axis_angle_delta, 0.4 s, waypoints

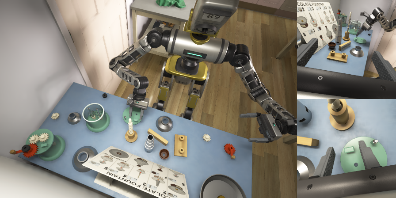R 419 -225 82, 50 0 -87, 0 -100 0, 49. L 393 307 235, 27 -96 -7, -96 -26 -8, 110. Base. Camera 791 -78 926, -51 -11 -85, -27 96 4

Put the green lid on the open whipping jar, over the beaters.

right position: 0.0 -0.2 -5.0; rotation: 0.62 -0.18 0.76 0.4
left position: 0.0 0.0 0.0
base: 0.0 0.0 0.0
